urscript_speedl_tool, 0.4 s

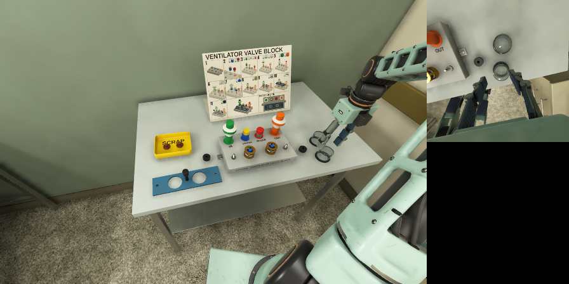R 435 518 455, -1 100 0, 97 1 22, 62. Base. Camera 611, 0 75 66, 100 0 0

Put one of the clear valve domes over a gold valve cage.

speedl(in_tool([-0.005, 0.019, 0.029, 0.00, 0.00, 0.00]), a=5)
rq_move(141)
set_base([0.000, 0.000, 0.000])
